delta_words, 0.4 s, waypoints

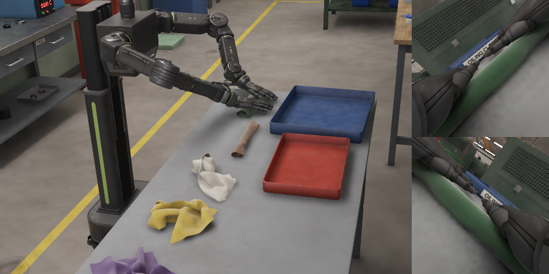R 150 961 2227, 35 93 12, 94 -35 -3, 25, tips 46 87 63, 22 121 81, 3 129 86, -15 122 82, -34 103 72. L 182 961 2330, 21 93 -30, -78 35 53, 25, tips 47 -87 63, 22 -121 82, 3 -128 85, -15 -122 81, -34 -103 72. Base. Camera 1757, -2 43 90, 100 5 0

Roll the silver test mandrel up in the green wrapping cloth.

R left 12 up 10 away 3 tipaway 0 open 1t500501501i500499500m500500500r500499501l500500500 L left 11 up 9 away 4 tipaway 0 close 1t498499500i500501500m500500500r500500500l500500500 B500500500
